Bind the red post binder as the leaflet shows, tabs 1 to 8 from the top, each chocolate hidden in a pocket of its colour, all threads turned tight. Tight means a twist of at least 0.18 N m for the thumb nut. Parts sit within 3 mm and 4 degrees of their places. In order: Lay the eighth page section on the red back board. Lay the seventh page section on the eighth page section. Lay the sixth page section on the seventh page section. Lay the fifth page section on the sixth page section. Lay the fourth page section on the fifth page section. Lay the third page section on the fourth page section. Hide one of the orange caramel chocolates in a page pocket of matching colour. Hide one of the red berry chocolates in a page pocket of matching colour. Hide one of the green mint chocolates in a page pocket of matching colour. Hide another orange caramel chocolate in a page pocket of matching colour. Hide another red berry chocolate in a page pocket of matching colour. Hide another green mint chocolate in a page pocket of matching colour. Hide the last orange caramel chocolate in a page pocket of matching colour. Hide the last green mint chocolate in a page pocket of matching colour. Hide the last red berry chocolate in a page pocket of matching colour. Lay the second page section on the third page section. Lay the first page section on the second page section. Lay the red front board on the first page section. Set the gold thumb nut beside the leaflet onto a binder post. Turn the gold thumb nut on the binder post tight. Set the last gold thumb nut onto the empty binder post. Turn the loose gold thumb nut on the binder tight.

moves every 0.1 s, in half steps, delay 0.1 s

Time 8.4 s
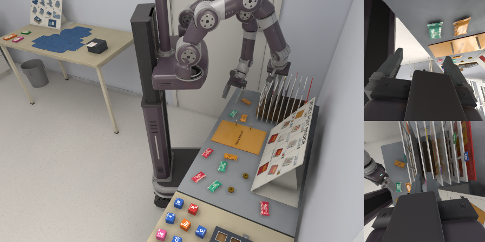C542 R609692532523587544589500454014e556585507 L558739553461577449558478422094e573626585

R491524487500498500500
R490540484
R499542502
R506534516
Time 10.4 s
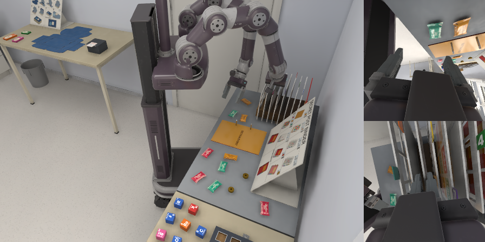C542 R614716544522587544589500454014e567605515 L558739553461577449558478422094e573626585

hold
R498500499500500500486
hold
hold
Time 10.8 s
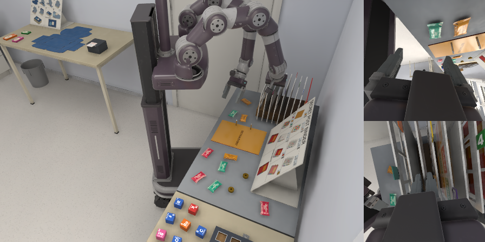C542 R614716544522587544589500454003e567605515 L558739553461577449558478422094e573626585

hold
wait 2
R497472501
R498444499
R496418494503500499500
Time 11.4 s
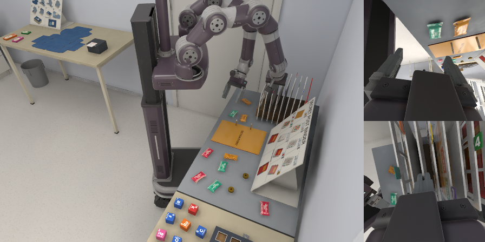C542 R614713544523587544589500454003e566604515 L558739553460577449558478422094e573626585

R490404482505500498500
R480402458512498497500
R472408432520500496500
R467420414524502496500
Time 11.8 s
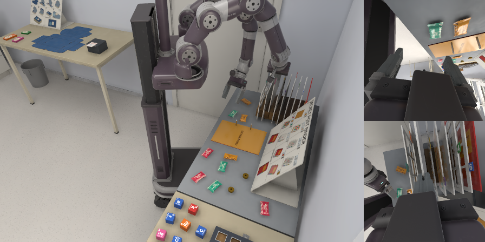C542 R611693537524583550589502455003e559589510 L558739553460577449558478422094e573626585

R463430408528504495500
R461438403532508497500
R458448404534512498500
R458462408536518499500
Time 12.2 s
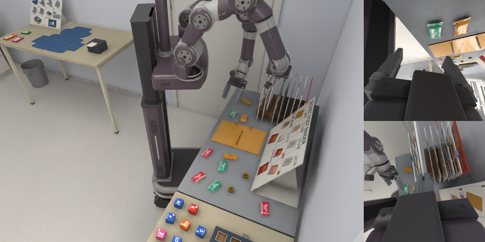C542 R603679517529569566587510451003e549582494 L558739553461577449558478422094e573626585

R460474415539524502500
R459490431537528506500
R462504443536530508500
R462516454537532510500
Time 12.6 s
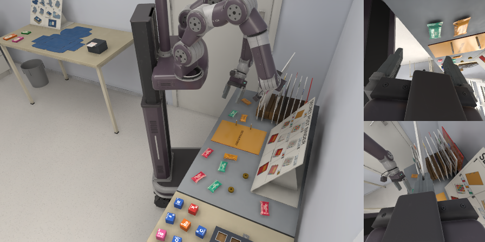C542 R594675499542550576576527441003e544584477 L558739553461577449558478422094e573626585

R458526461535532514500
R452536469535528514500
R447542476535526514500
R442548478536524517500
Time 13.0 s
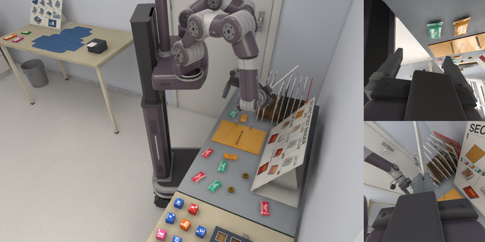C542 R585681491556533576557551436003e540594463 L558739553461577449558478422094e573626585

R438554482537524519500
R434560490537522519500
R433564493538520518500
R434568496537520519500
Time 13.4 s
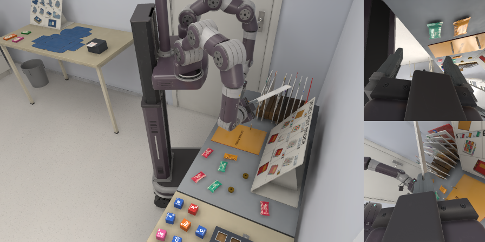C542 R571694487566519573538575446003e532611449 L558739553461577449558478422094e573626585

R435572499536520521500
R438576500538520522500
R444576503536520521500
R447584504536522521500
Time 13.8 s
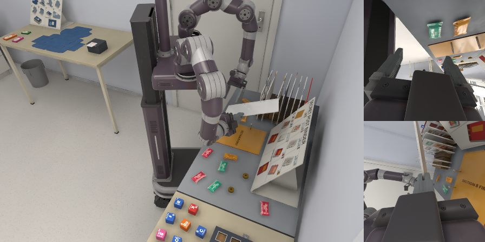C542 R558710486575509566518593467003e518634439 L558739553461577449558478422094e573626585

R451590506534522522500
R460588506528518520500
R472580505522512514500
R484566506513508510500
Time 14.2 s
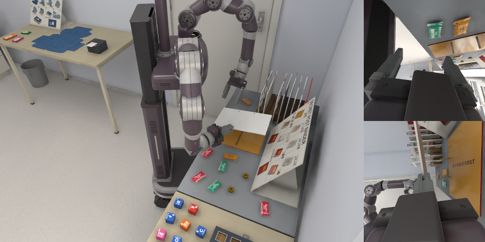C542 R549727487582506557502599487003e501657439 L558739553461577449558478422094e573626585

R494548504
R497524501501500503500
R497506501
hold
